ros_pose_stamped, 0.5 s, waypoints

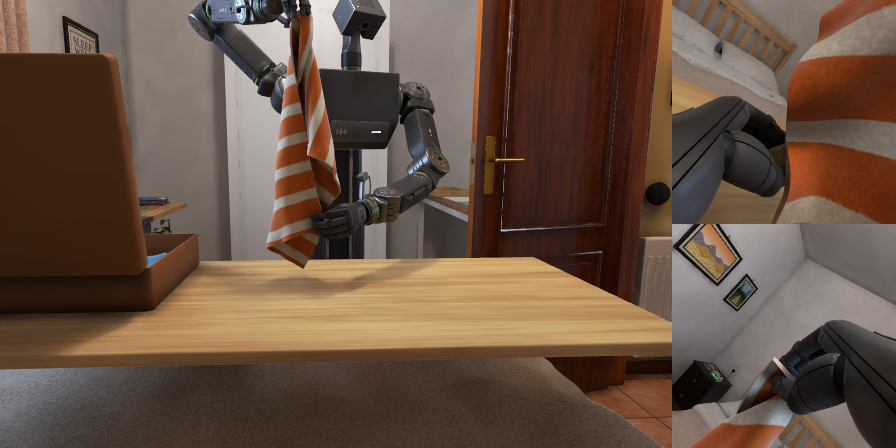R 466 -287 1371, 67 21 -71, 68 21 71, 0, tips 14 41 100, 17 53 106, 5 51 106, -10 43 103, -23 44 92. L 504 -274 947, -26 -95 -18, -96 27 0, 6, tips 13 -34 101, 18 -51 104, 4 -55 104, -11 -54 103, -23 -56 92. Base. Camera 1439 -585 1090, -92 35 -15, 36 93 0
right_pose: {position: {x: 0.4660, y: -0.2874, z: 1.3714}, orientation: {x: 0.550, y: 0.743, z: 0.307, w: 0.226}}
right_gripper: {position: 0.0000}
right_thumb: {thumb_x: 0.0144, thumb_y: 0.0415, thumb_z: 0.1001}
right_index: {index_x: 0.0173, index_y: 0.0534, index_z: 0.1065}
right_middle: {middle_x: 0.0045, middle_y: 0.0507, middle_z: 0.1064}
right_ring: {ring_x: -0.0101, ring_y: 0.0428, ring_z: 0.1026}
right_little: {little_x: -0.0227, little_y: 0.0443, little_z: 0.0918}
left_pose: {position: {x: 0.5037, y: -0.2740, z: 0.9469}, orientation: {x: 0.466, y: -0.610, z: 0.388, w: 0.510}}
left_gripper: {position: 0.0061}
left_thumb: {thumb_x: 0.0135, thumb_y: -0.0343, thumb_z: 0.1014}
left_index: {index_x: 0.0176, index_y: -0.0507, index_z: 0.1037}
left_middle: {middle_x: 0.0037, middle_y: -0.0553, middle_z: 0.1043}
left_ring: {ring_x: -0.0105, ring_y: -0.0543, ring_z: 0.1026}
left_little: {little_x: -0.0234, little_y: -0.0556, little_z: 0.0919}
base: {forward: 0.0000, left: 0.0000, turn_left: 0.000}

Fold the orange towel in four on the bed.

right_pose: {position: {x: 0.4659, y: -0.2873, z: 1.3716}, orientation: {x: 0.550, y: 0.743, z: 0.307, w: 0.226}}
right_thumb: {thumb_x: 0.0182, thumb_y: 0.0661, thumb_z: 0.0839}
right_index: {index_x: 0.0165, index_y: 0.0266, index_z: 0.0945}
right_middle: {middle_x: 0.0043, middle_y: 0.0371, middle_z: 0.0997}
right_ring: {ring_x: -0.0102, ring_y: 0.0428, ring_z: 0.1026}
left_pose: {position: {x: 0.5033, y: -0.2743, z: 0.9476}, orientation: {x: 0.465, y: -0.611, z: 0.388, w: 0.510}}
left_gripper: {position: 0.0000}
left_thumb: {thumb_x: 0.0165, thumb_y: -0.0595, thumb_z: 0.0875}
left_index: {index_x: 0.0167, index_y: -0.0343, index_z: 0.0981}
left_middle: {middle_x: 0.0034, middle_y: -0.0460, middle_z: 0.1013}
left_ring: {ring_x: -0.0105, ring_y: -0.0492, ring_z: 0.1025}
left_little: {little_x: -0.0235, little_y: -0.0511, little_z: 0.0919}
base: {forward: -0.0001, left: 0.0001, turn_left: 0.000}
